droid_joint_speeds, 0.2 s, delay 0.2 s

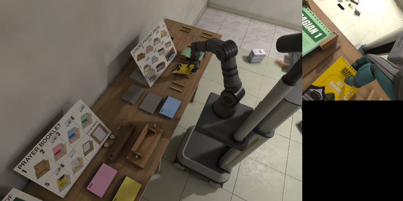R joints 16 24 -23 110 9 52 137, 381 -241 56, 54 0 -84, -84 0 -54, 19, tips 13 23 104, 17 55 105, 4 55 105. Torso joints 503. Base. Camera 166 781 1097, 26 -50 -82, -89 -47 0

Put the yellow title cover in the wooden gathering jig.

[-0.07, 0.10, 0.02, -0.56, 0.01, 0.46, 0.15, 0.76, 0.000, 0.000, 0.000, 0.000, 0.000, 0.000, 0.000, 0.000, 0.000, 0.000, 0.000, 0.000, 0.00]
